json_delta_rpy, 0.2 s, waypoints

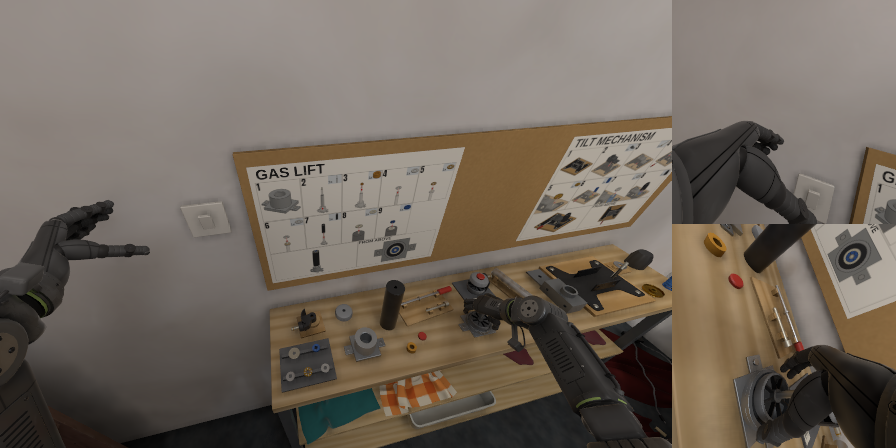R 470 -527 34, 15 -27 -95, 87 50 0, 67, tips 12 -1 104, 20 79 105, 6 78 106, -9 34 52, -18 33 46. L 503 233 475, 71 -60 -36, -70 -59 -41, 81, tips 13 10 103, 18 -89 104, 3 -89 105, -11 -90 102, -24 -88 86. Base. Camera 137 -19 717, 77 -17 -61, -21 -98 0

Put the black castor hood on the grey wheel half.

{"right": {"position": {"x": -0.9, "y": 1.4, "z": 39.3}, "rotation": {"roll": 0.4, "pitch": -0.5, "yaw": -0.3}, "thumb": {"thumb_x": 0.1, "thumb_y": 0.1, "thumb_z": 0.0}, "index": {"index_x": 0.0, "index_y": 0.3, "index_z": 0.0}, "middle": {"middle_x": 0.0, "middle_y": 0.3, "middle_z": 0.0}, "ring": {"ring_x": 0.1, "ring_y": -0.2, "ring_z": 2.8}, "little": {"little_x": 0.6, "little_y": 0.1, "little_z": 1.2}}, "left": {"position": {"x": 0.1, "y": -0.1, "z": 0.0}, "rotation": {"roll": -0.1, "pitch": 0.0, "yaw": 0.0}}, "base": {"forward": 0.5, "left": 0.7, "turn_left": 0.0}}
